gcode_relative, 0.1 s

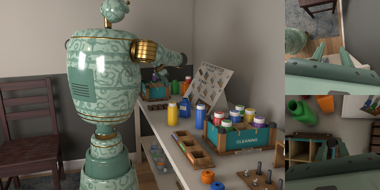R 591 -77 917, 37 -21 -90, -50 -87 0, 31. L 472 409 995, -13 27 -95, 91 42 0, 44. Base. Camera -923 -941 1325, 78 56 -27, 57 -82 -4

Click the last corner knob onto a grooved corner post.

T1 G91 G1 X0.2 Y0.4 Z-4.0 A0.0 B0.0 C0.0 S21.0
